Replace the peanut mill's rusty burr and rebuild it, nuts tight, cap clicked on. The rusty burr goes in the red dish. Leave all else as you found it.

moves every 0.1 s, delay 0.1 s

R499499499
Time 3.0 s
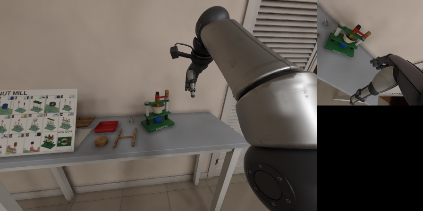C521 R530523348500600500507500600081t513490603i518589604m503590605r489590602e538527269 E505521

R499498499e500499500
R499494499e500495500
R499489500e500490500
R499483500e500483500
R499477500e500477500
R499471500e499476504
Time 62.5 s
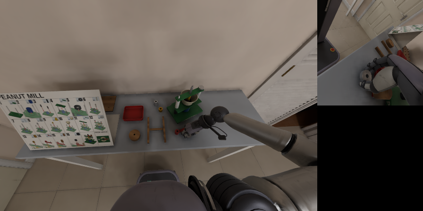C554 R541639302500600500401500486022t512522605i520555606m506556605r491536547e609573254 E496554

Rt500508498i499495499m500496499
Rt499500500i500499500m500501500r500499500
Rt499499500i500502500m500502500
Rt499498500i500503500m500503500
Rt500497500i500504500m500504500
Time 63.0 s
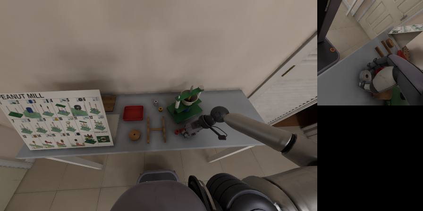C554 R541639302500600500401500486025t512520605i520556606m506558605r491536547e609573254 E496554

Rt500493500i500509500m500507500r500500502
R499500500r500499504
Rr500498505
Ri500501499r500499505
Rr500500504
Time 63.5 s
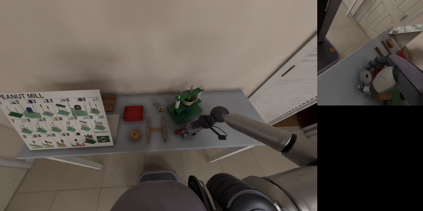C554 R541639302500600500401500486040t512513605i520566606m506565605r491534551e609573254 E496554

R499496500r500500503
R499491500
R502479504501506500500
R506466509501518500500
R512456514500534500500
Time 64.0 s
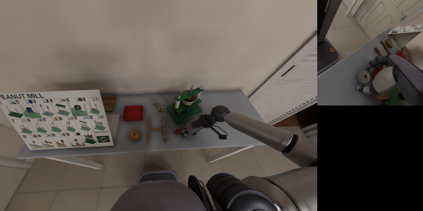C554 R542637302500600500401500487040t512512605i520565605m506565605r491534555e609573253 E496554

R516453519500551500500
R519454524500563500500
R520456527500570500500
R521458530500573501500
R521459532501574501500
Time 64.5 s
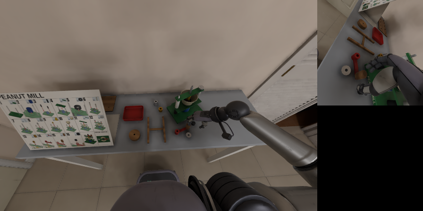C554 R548620310501600500413501549040t512512605i520565605m506565605r491534555e610579239 E496554

R520460535501574501500
R519461537502574501500
R518462539502574501500
R516464541502574501500
R514465543502574500500
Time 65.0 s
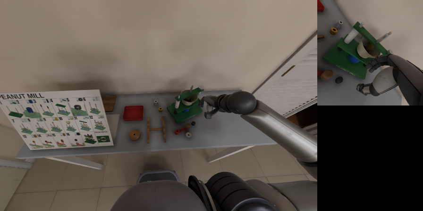C554 R556605323500600499493501600040t512512605i520565605m506565605r491534555e610574247 E496554

R511467545501574500500e469451576
R506469547501574499500
R499474549501574499500e444449575
R493480547501564499500e439451564
R488485543501547499500e442458548
